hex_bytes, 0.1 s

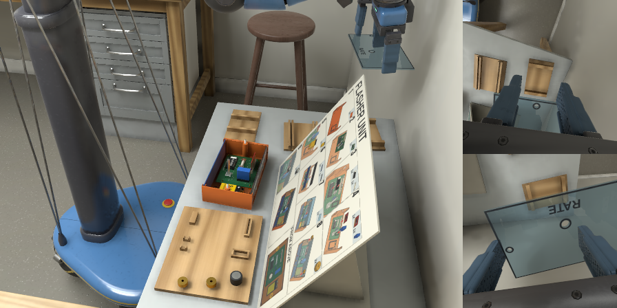R 333 438 907, 14 98 10, 4 -11 99, 94. L 339 444 1054, -1 100 2, 100 1 -4, 46. Base. Camera 695, 0 62 79, 100 0 0

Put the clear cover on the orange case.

80080080080080080000080080080080080080081A800800800
